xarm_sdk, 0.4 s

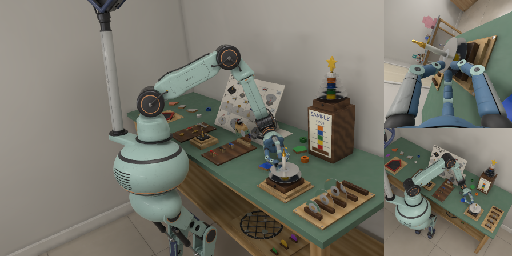R 155 -509 76, -69 -69 -21, 16 14 -98, 13, tips 0 -15 146, 12 7 146, -12 8 146. Base. Camera -850 -1127 742, 63 68 -39, 68 -71 -15
arm.set_servo_cartesian([154.6, -509.3, 76.3, -102.3, 0.6, 134.8])
arm.set_gripper_position(79)
arm.move_thumb(0.0, -15.0, 146.4)
arm.move_index(12.2, 7.4, 146.1)
arm.move_middle(-12.4, 7.5, 146.4)
base.move(0.0, 0.0, 0.0)

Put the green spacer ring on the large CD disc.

arm.set_servo_cartesian([220.2, -487.1, 95.8, -117.3, 6.1, 131.9])
arm.set_gripper_position(78)
arm.move_thumb(0.0, -15.7, 146.2)
arm.move_index(12.3, 7.3, 146.0)
arm.move_middle(-12.3, 7.4, 146.4)
base.move(0.1, -0.1, 0.0)
